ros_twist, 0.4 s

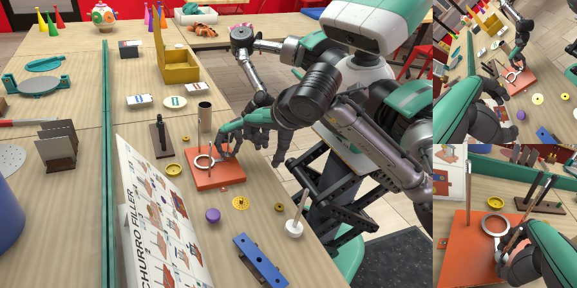R 445 -94 52, 14 30 -94, 89 -45 -1, 20, tips 13 29 124, 24 63 126, 6 63 124, -10 40 64, -21 39 58. L 483 217 317, 0 0 -100, -3 100 0, 45, tips 15 -17 124, 23 -77 125, 6 -77 125, -10 -40 66, -21 -39 59. Base. Camera 736 607 690, -26 -74 -62, -95 30 4

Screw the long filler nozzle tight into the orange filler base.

right_twist: {linear: {x: -0.001, y: 0.002, z: 0.001}, angular: {x: -0.01, y: 0.00, z: -1.16}}
right_gripper: {position: 0.002}
right_thumb: {thumb_x: 0.008, thumb_y: 0.008, thumb_z: -0.003}
right_index: {index_x: 0.000, index_y: -0.002, index_z: -0.001}
right_middle: {middle_x: -0.001, middle_y: -0.007, middle_z: -0.002}
right_ring: {ring_x: 0.000, ring_y: 0.000, ring_z: -0.008}
right_little: {little_x: 0.001, little_y: 0.002, little_z: -0.007}
left_twist: {linear: {x: 0.000, y: 0.000, z: 0.000}, angular: {x: 0.00, y: 0.00, z: 0.00}}
left_gripper: {position: 0.045}
left_thumb: {thumb_x: 0.000, thumb_y: 0.000, thumb_z: 0.000}
left_index: {index_x: 0.000, index_y: 0.000, index_z: 0.000}
left_middle: {middle_x: 0.000, middle_y: 0.000, middle_z: 0.000}
left_ring: {ring_x: 0.000, ring_y: 0.000, ring_z: 0.000}
left_little: {little_x: 0.000, little_y: 0.000, little_z: 0.000}
cmd_vel: {linear: {x: 0.000, y: 0.000}, angular: {z: 0.000}}
